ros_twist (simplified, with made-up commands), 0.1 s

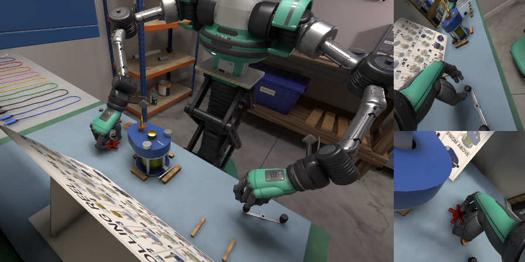R 558 -142 17, 0 0 -100, 100 7 0, 9, tips 17 30 106, 18 63 108, 6 44 69, -10 41 61, -22 40 55. L 487 350 83, 0 -3 -100, -35 94 -3, 31, tips 15 -24 124, 24 -70 126, 6 -70 125, -10 -40 66, -22 -39 59. Base. Camera 857 358 525, -70 -38 -60, -56 82 12

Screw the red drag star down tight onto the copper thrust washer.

right_twist: {linear: {x: -0.001, y: 0.007, z: 0.145}, angular: {x: 0.00, y: 0.00, z: 0.15}}
right_gripper: {position: 0.007}
right_thumb: {thumb_x: 0.000, thumb_y: 0.000, thumb_z: 0.000}
right_index: {index_x: 0.000, index_y: 0.000, index_z: 0.000}
right_middle: {middle_x: 0.000, middle_y: -0.001, middle_z: 0.010}
right_ring: {ring_x: 0.001, ring_y: -0.003, ring_z: 0.011}
right_little: {little_x: 0.006, little_y: 0.000, little_z: 0.011}
left_twist: {linear: {x: 0.000, y: 0.000, z: 0.000}, angular: {x: 0.00, y: 0.00, z: 0.00}}
left_gripper: {position: 0.031}
left_thumb: {thumb_x: 0.000, thumb_y: 0.000, thumb_z: 0.000}
left_index: {index_x: 0.000, index_y: 0.000, index_z: 0.000}
left_middle: {middle_x: 0.000, middle_y: 0.000, middle_z: 0.000}
left_ring: {ring_x: 0.000, ring_y: 0.000, ring_z: 0.000}
left_little: {little_x: 0.000, little_y: 0.000, little_z: 0.000}
cmd_vel: {linear: {x: 0.000, y: 0.000}, angular: {z: 0.00}}
